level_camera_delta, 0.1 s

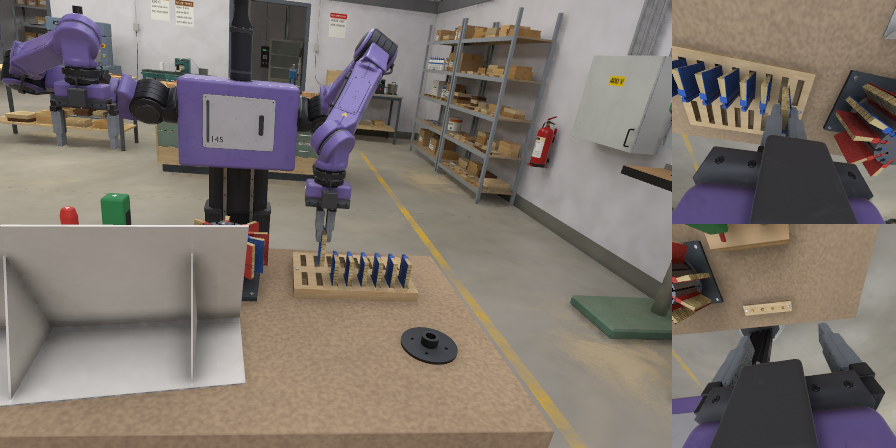R -522 226 951, 0 100 0, -98 0 -19, 94. L 10 373 899, 0 100 0, -99 0 -11, 11. Base. Camera 515, 4 36 93, 99 -10 0

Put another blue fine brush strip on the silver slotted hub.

R500500500500500500500 L470429489501492500489 B500500500
